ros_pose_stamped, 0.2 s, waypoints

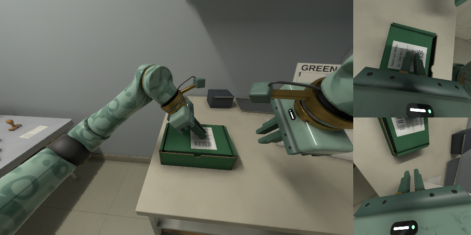R 490 -173 977, 51 2 -86, 86 2 51, 12. L 551 -40 918, 2 -64 -76, -100 -2 -1, 10. Base. Head 6 34. Camera 264 9 1166, 83 9 -56, 11 -99 0
right_pose: {position: {x: 0.4903, y: -0.1734, z: 0.9770}, orientation: {x: 0.672, y: 0.692, z: 0.191, w: 0.181}}
right_gripper: {position: 0.0120}
left_pose: {position: {x: 0.5509, y: -0.0400, z: 0.9184}, orientation: {x: 0.668, y: -0.660, z: 0.249, w: 0.236}}
left_gripper: {position: 0.0103}
base: {forward: 0.0000, left: 0.0000, turn_left: 0.000}
head: {pan: 0.106, tilt: 0.592}

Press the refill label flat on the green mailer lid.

right_pose: {position: {x: 0.4917, y: -0.1774, z: 0.9765}, orientation: {x: 0.675, y: 0.691, z: 0.185, w: 0.181}}
left_pose: {position: {x: 0.5484, y: -0.0391, z: 0.9080}, orientation: {x: 0.669, y: -0.660, z: 0.247, w: 0.238}}
base: {forward: -0.0001, left: -0.0001, turn_left: 0.000}
